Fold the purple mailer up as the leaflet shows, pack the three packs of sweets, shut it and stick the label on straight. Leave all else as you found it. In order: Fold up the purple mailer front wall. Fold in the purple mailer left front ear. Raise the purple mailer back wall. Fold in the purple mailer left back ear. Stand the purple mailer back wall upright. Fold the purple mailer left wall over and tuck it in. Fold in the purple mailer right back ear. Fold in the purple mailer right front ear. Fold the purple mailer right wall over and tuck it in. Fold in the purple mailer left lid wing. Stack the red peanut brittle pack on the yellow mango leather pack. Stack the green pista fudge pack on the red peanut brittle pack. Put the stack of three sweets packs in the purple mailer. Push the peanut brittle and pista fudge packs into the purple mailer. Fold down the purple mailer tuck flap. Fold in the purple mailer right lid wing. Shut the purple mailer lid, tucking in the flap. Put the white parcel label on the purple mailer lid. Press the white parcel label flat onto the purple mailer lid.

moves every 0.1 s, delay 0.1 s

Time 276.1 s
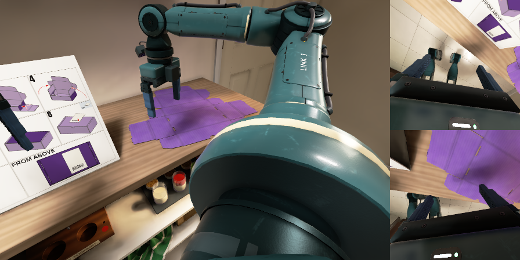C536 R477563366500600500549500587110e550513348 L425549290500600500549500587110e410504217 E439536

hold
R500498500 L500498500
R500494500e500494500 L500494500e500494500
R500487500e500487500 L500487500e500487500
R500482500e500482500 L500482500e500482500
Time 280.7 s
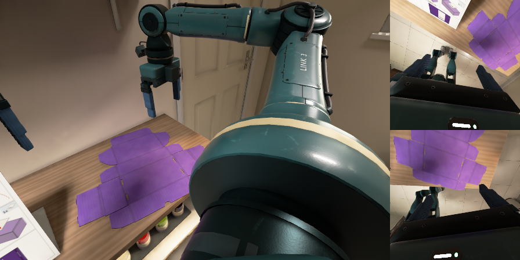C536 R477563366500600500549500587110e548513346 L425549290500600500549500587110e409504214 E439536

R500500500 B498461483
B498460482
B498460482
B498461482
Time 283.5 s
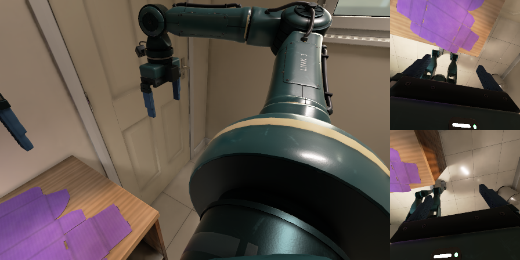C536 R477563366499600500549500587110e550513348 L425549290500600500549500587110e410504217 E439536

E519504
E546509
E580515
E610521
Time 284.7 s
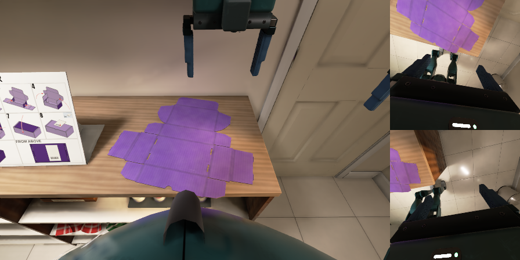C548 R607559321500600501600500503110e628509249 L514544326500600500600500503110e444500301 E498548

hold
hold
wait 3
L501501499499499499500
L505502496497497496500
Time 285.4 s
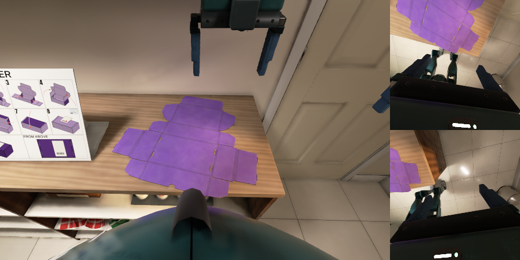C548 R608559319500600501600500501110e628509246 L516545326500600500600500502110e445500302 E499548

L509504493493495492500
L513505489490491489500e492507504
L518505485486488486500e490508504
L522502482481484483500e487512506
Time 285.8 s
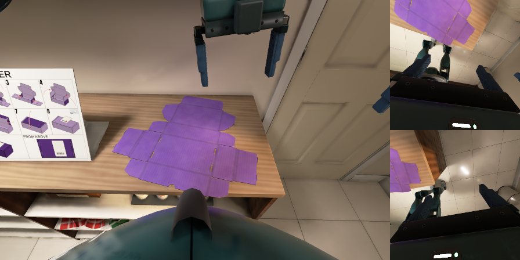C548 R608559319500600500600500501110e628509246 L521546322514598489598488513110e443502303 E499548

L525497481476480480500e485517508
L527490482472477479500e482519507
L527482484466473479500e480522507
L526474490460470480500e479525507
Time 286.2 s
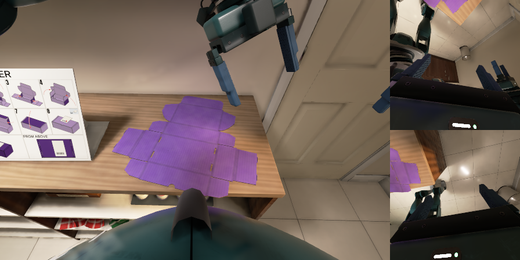C548 R608559319500600500600500501110e628509246 L532544314548580464582473551110e437508306 E499548

L522467499454468482500e476527505
L516462511447466483500e475529504
L508461526441466484500e472531501
L499465541437467486500e473532499
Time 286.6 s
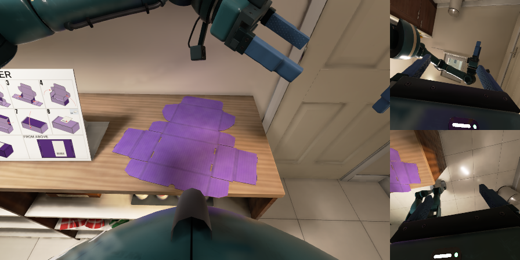C548 R608559319500600501600500501110e628509246 L540529315585531457542511590110e427520308 E499548

L489474554432469487500e473534497
L480487564429471488500e474534495
L471506570428473488500e473533492
L463524570427474488500
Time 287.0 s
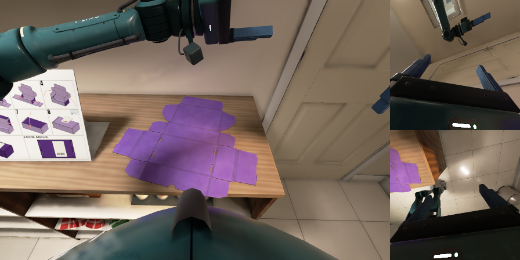C548 R608560319500600501600500501110e629509246 L535521340599486495515587548110e415534307 E499548

L458543564427476489500
L455558554428478489500
L455570539432479489500
L456576524436479490500
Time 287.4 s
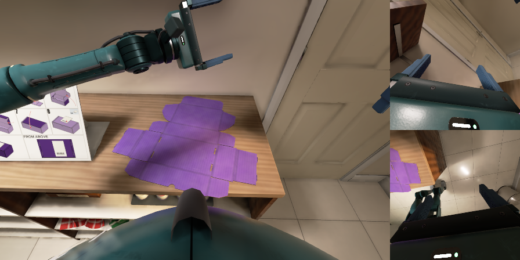C548 R608559319500600501600500501110e628509246 L514545367587498549534575443110e402548300 E499548

L457579511439480491500
L459579498444481493500
L462574488450482495500
L466565481456484496500
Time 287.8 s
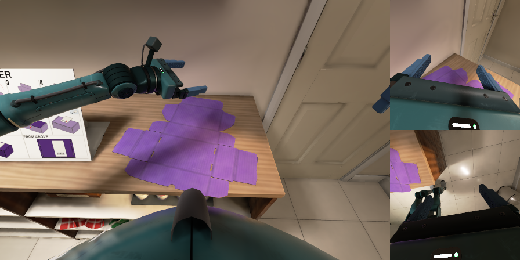C548 R608559319500600501600500501110e628509246 L498575368574533559558513420110e396554294 E499548

L471556477462486497500
L476545476468488499500
L482534478475490500500e493509490
L487524482482493500500e495508492
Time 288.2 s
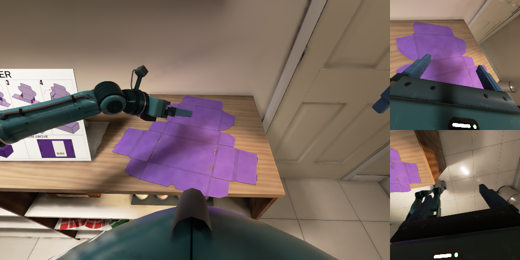C548 R608559319500600501600500501110e628509246 L486598359565560547573470438110e390558288 E499548

L492515488488496500500e497502496
L496506495495498500500
hold
hold
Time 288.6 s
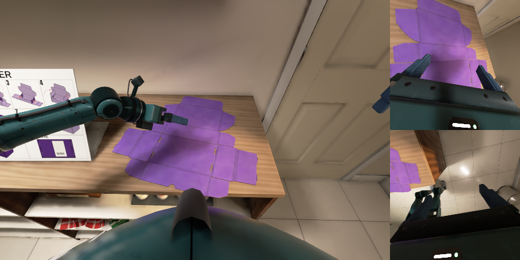C548 R608559319500600501600500501110e628509246 L482603354562566542576462448110e389560286 E499548

R498502500501500501460 L500499500499501500460
R489512501503501503460 L498499499492500502460
R478525502506503507460 L495499498483500505460
R468536503510504510463 L493500496475500507460
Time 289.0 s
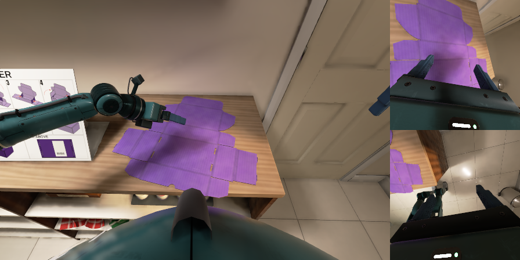C548 R603565319495600505600505499087e630514245 L481603354560573533577458453088e390558288 E499548

R463543504512504511500 L492499495471500507460
R460545504512504512500 L492498495471501507460
R459545505512505513500e505578495 L492498495474501507460
R458545505513505513500e498583491 L494499496480500505460
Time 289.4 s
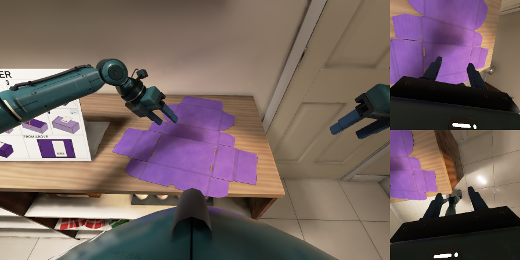C548 R589582321481596521598521496059e634530243 L478603352552585502582451470056e397555295 E499548

R458545504513505513500 L496500497487500503460
R458540503510508512500 L498500499494500502460
R455537501506512512500e487544496 L499500500498500501466
R452529498500520512500e480552505 L500500500
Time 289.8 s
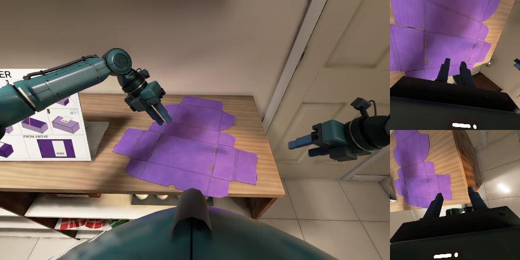C548 R570601322467586539591540490059e632559240 L477603351548587487584450478020e402553299 E499548

R448522496494527512500e470560515
R446515495490532512500e459563524
R445511494488534511500e448562528
R444511492488534512500
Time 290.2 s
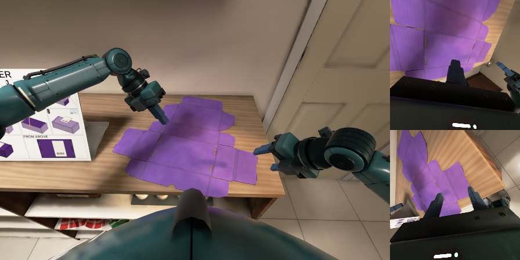C548 R547610320469584544570551450059e619584245 L477603351548587487584450478000e402553299 E499548

R445509490488534513500
R445507484489534516500
R446505478491532518500
R449503474492530519500e445525477 L500500500
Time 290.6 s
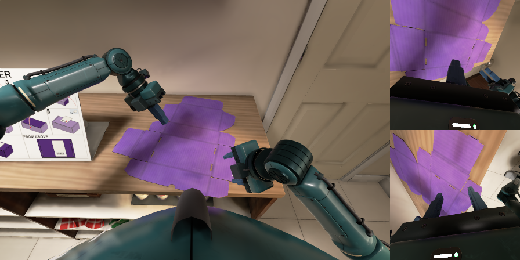C548 R520614313473586544517549415059e584609251 L477603351548587487584450478000e402553299 E499548

R454501474494527519500e452518471
R465500479496521515500e464511473
R477500486497513510500
R489500494499506505500
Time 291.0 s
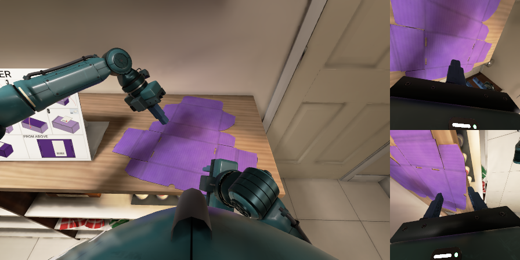C548 R504614304469582547479543412059e568615240 L477603351549587487584450478000e402553299 E499548

hold
R500500500500500500500
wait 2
R498508499e508499501 L509513501
R495516497e512498498 L518527502
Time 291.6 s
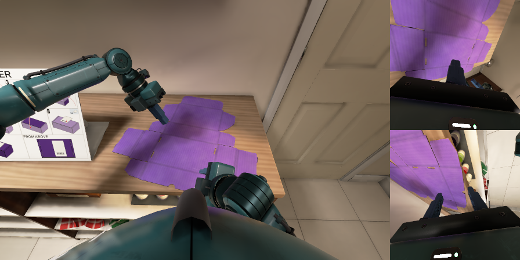C548 R503614303469582548477542412059e567615239 L477603351549587487584450478000e402553299 E499548

R494521495e514498498 L524537503
R493521494e515497501 L526540503
R494517495e513497503 L521538502
R497511497e509498504 L514532501
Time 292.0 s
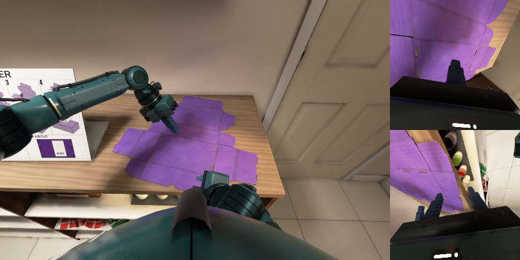C548 R501622302469582548477542412059e572614239 L486617352549586487584450478000e411560302 E499548

R499505499e504499502 L507526501
R499501500e501500501 L502520501
L500514500
L500509500
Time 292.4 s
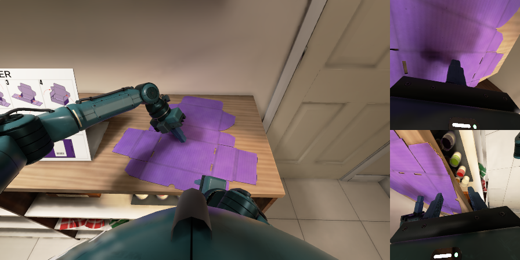C548 R500625301469582548477542412059e575613240 L490629352549586487584450478000e417565302 E499548

hold
L500504499
L498504493
L497505486
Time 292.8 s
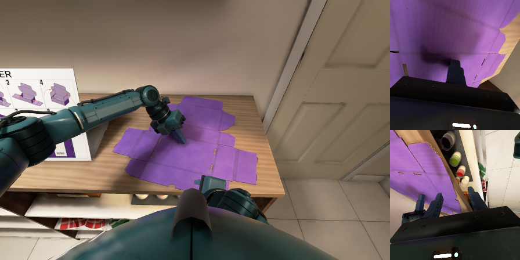C548 R500625301469582548477542412059e575613240 L490631352549586487584450478000e417566302 E499548

L495505481e485499494
L495506481
L497507488
L499509494
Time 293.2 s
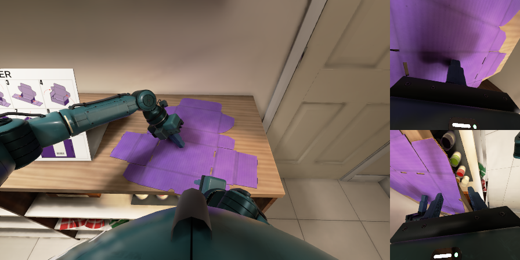C548 R500625301469582548477542412059e575613240 L489630347549586489583449478000e411566300 E499548

L499509497
hold
hold
hold
hold
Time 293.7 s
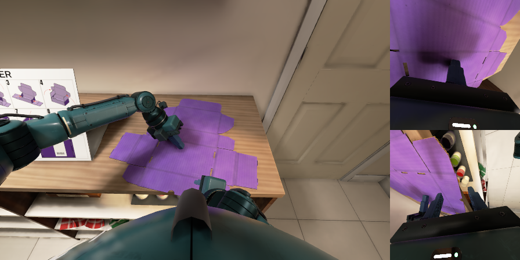C548 R500625301469582548477542412059e575613240 L489631347550586488583449478000e411566300 E499548

hold
hold
L499511497
L499513497
L499513497499500502500
R500501502
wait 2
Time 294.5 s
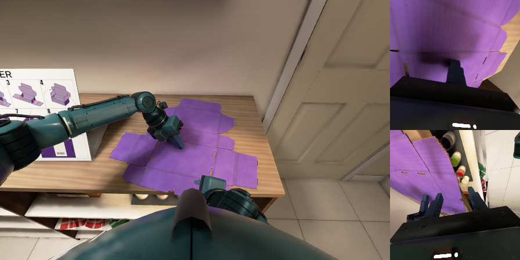C548 R500625301469582548477542412059e575613240 L489631347549586488583449478000e411566300 E499548

R500505507500499500500e496501497
R500510514500498500500e493502495
R499514516e494501498
R498513515
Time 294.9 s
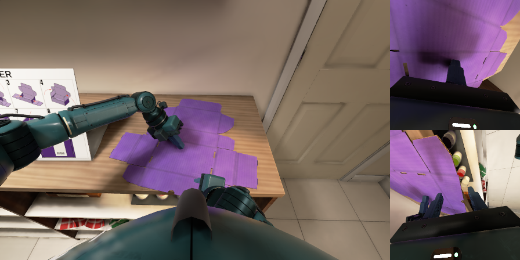C548 R500627304468582547478542412059e573614239 L489631347549586489583449478000e411566300 E499548

R498507513501500500500
R500500509
R501494505502500499500
R501488505503500499490
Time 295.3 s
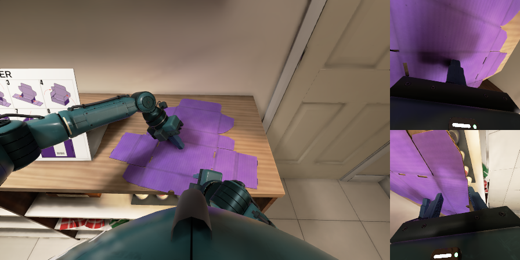C548 R499631309468582548479543412060e572614241 L489631347549586488583449478000e411566300 E499548

R501485505
R502483507501501500481
R502481511498501501500e493500516
R502481516496501502487e491499522
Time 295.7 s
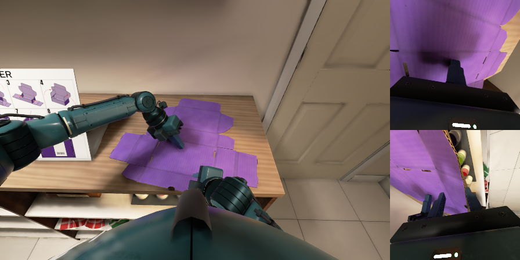C548 R499625309468581549480544413043e571614243 L488631347549586489583449478000e411566300 E499548

R505483520494501502500e491498524
R509487524493501502500
R508491530495501501500
R505496533
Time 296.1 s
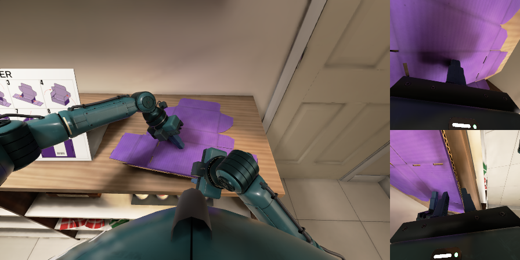C548 R501618316466584541478536409030e567613252 L489631347550586489583449478000e411566300 E499548

R503502531
R503507526
R503509520
R503509515
